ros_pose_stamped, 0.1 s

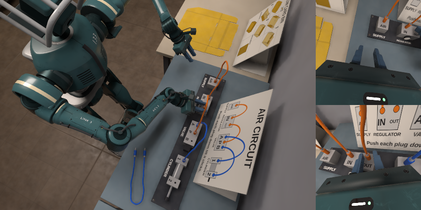R 588 119 920, 80 30 -52, 34 -94 -1, 27. L 437 347 971, 61 -1 -79, -1 -100 0, 32. Base. Camera 604 -342 1836, -22 38 -90, 91 41 -5
right_pose: {position: {x: 0.5884, y: 0.1193, z: 0.9198}, orientation: {x: -0.859, y: -0.149, z: -0.482, w: 0.092}}
right_gripper: {position: 0.0268}
left_pose: {position: {x: 0.4366, y: 0.3471, z: 0.9712}, orientation: {x: 0.947, y: -0.006, z: 0.322, w: 0.001}}
left_gripper: {position: 0.0316}
base: {forward: 0.0000, left: 0.0000, turn_left: 0.000}

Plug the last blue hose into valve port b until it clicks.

right_pose: {position: {x: 0.5881, y: 0.1198, z: 0.9196}, orientation: {x: -0.858, y: -0.149, z: -0.482, w: 0.092}}
right_gripper: {position: 0.0316}
left_pose: {position: {x: 0.4365, y: 0.3471, z: 0.9708}, orientation: {x: 0.947, y: -0.006, z: 0.322, w: 0.001}}
